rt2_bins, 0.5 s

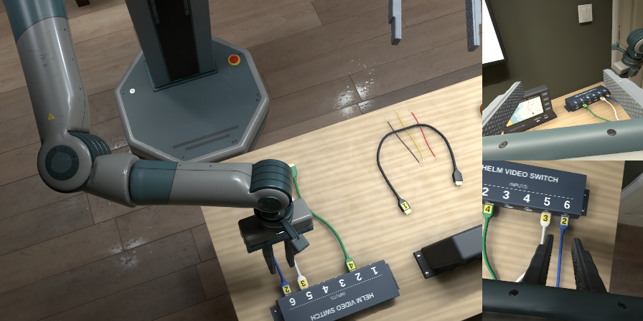R 741 20 86, 40 0 -92, 1 -100 0, 30. L 484 397 338, 91 -42 -7, -42 -91 1, 128. Camera 821 -101 1049, -31 12 -94, 34 94 1

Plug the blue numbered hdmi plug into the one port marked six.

0 102 128 148 128 128 128 196 128 128 128 128 128 128 0
